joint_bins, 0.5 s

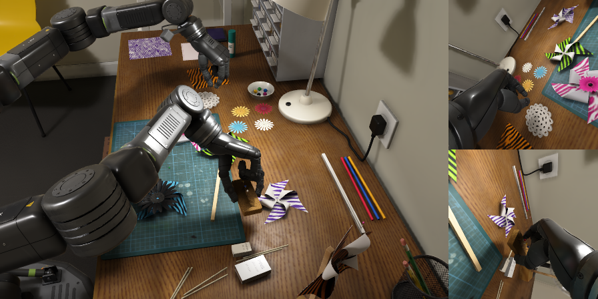R joints 133 11 -109 80 -116 91 -129, 680 -108 834, 4 -62 -79, 100 6 1, 22, tips 15 21 124, 15 71 125, 6 45 63, -10 43 56, -22 42 51. L joints 121 50 -86 70 101 -67 -15, 694 306 838, 0 0 -100, -82 58 0, 0, tips 15 -38 124, 16 -55 125, 6 -44 74, -10 -40 66, -21 -40 60. Torso joints 78. Camera 520 -628 1454, 16 72 -68, 98 -22 0

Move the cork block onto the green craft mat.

108 65 155 82 131 192 168 17 128 128 128 128 128 128 128 128 128 128 128 128 128 128 128 128 128 128 128 128 128 128 0 128 128 128 128 128 128 128 128 128 128 128 128 128 128 128 128
